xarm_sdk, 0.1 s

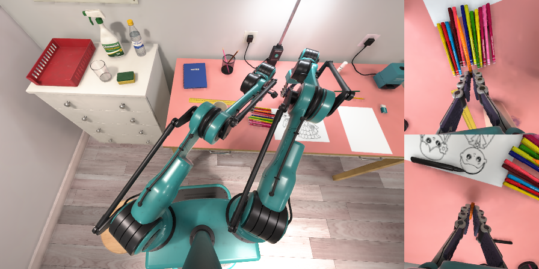R 666 -538 59, 1 0 -100, 7 100 0, 8. L 576 -321 62, -3 -1 -100, -97 23 3, 6. Camera 39 -9 855, 44 -3 -90, -7 -100 0
right.set_servo_cartesian([666.4, -537.5, 59.1, 179.8, 0.4, 175.9])
right.set_gripper_position(56)
left.set_servo_cartesian([576.0, -321.5, 61.7, 178.3, -0.9, -103.4])
left.set_gripper_position(46)

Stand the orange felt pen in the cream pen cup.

right.set_servo_cartesian([662.6, -516.9, 82.1, 179.1, 5.1, 196.9])
right.set_gripper_position(3)
left.set_servo_cartesian([555.9, -305.8, 80.0, 170.3, -3.8, -85.0])
left.set_gripper_position(2)
